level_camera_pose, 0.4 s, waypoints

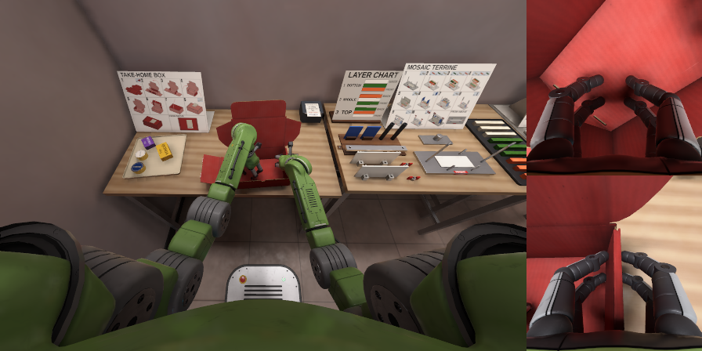R 107 684 533, -6 69 72, 100 0 9, 13, tips 19 -14 145, 18 15 144, -18 15 144, -18 -20 145. L -60 705 466, 4 100 1, 80 -2 -60, 30, tips 19 23 146, 18 -23 147, -18 -22 146, -18 23 147. Base. Head 0 57. Camera 723, 0 84 54, 100 0 0
R527671383494569572600500509013t500500500i500500500m500500500r500500500 L485676367504600501580498440030t500500500i500500500m500500500r500500500 B500500500 E500500

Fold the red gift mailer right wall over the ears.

R527671383494569572600500509000t500527485i500463478m500463478r500536481 L485678366505600501580497440030t500499500m500496503r500499500
